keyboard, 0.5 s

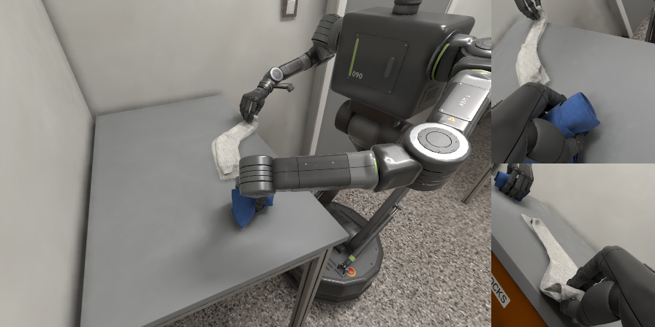R 18 486 906, -30 86 -41, -51 -50 -70, 1, tips 15 35 125, 21 51 126, 4 50 126, -13 47 122, -28 49 109. L 30 504 455, 0 100 0, 6 0 -100, 8, tips 17 -40 121, 21 -63 124, 4 -63 124, -12 -62 122, -28 -63 110. Base. Camera 707, 0 62 78, 100 0 0

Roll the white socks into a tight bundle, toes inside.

R> a8 r16 s13 i18 q1 l14 x1 thumb 5 28 -23 index -2 -16 -12 middle 1 -9 -6 L> z5 thumb -1 9 3 index -1 -4 2 middle 0 -2 2 ring 0 1 0 little 1 2 0
